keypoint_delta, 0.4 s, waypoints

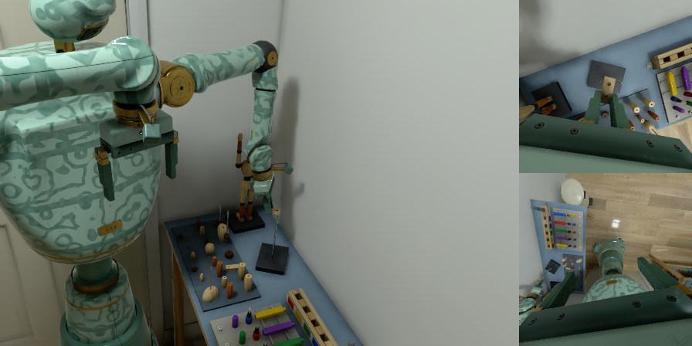R -176 435 671, 0 100 0, -74 1 -67, 110. L 97 866 1221, 24 97 -6, -18 -1 -98, 17. Base. Camera 1080, 4 51 86, 100 -7 0

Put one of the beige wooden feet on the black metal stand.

R500500501499500498500499498 L505512506502500516496500483 B500500500
